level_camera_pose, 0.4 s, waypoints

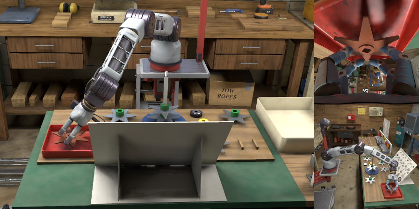R -303 783 1246, -57 81 11, -19 -1 -98, 60, tips 19 -38 146, 18 38 146, -18 15 142, -18 -14 142. Base. Camera 844, 1 47 89, 100 -3 0
R424696562443581511481499402060t500500500i500500500m500500500r500500500 B500500500

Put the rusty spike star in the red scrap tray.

R424701561443581511481499402045t500517497i500476495
